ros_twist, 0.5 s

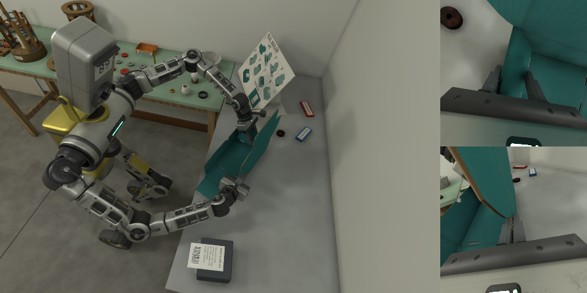R 604 60 54, 31 91 -27, 95 -31 2, 3. L 609 274 46, 47 -16 -87, -30 -95 2, 47. Base. Camera 571 -484 907, -10 61 -79, 97 24 7

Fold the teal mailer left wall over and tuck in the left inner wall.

right_twist: {linear: {x: 0.000, y: 0.000, z: 0.000}, angular: {x: 0.00, y: 0.00, z: 0.00}}
right_gripper: {position: 0.000}
left_twist: {linear: {x: 0.002, y: -0.001, z: -0.001}, angular: {x: 0.00, y: 0.00, z: 0.00}}
left_gripper: {position: 0.045}
cmd_vel: {linear: {x: 0.000, y: 0.000}, angular: {z: 0.000}}
